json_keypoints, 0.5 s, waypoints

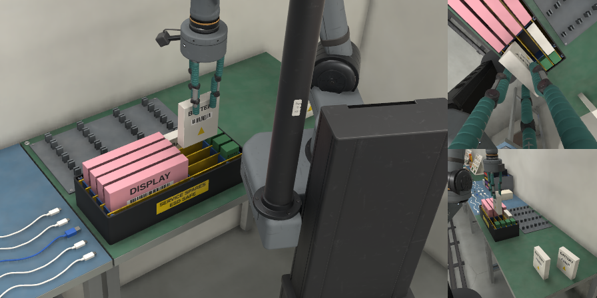R 326 246 251, 0 0 -100, 90 44 0, 38. Base. Camera -936 491 1187, 75 -18 -64, -19 -98 6
{"arm": {"points": [325.6, 246.7, 371.2, 299.9, 233.5, 251.2, 352.2, 259.0, 251.2]}, "base": [0.0, 0.0, 0.000]}

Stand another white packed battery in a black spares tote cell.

{"arm": {"points": [328.0, 247.0, 287.8, 306.0, 235.9, 167.9, 348.7, 257.2, 167.6]}, "base": [0.0, 0.1, 0.000]}
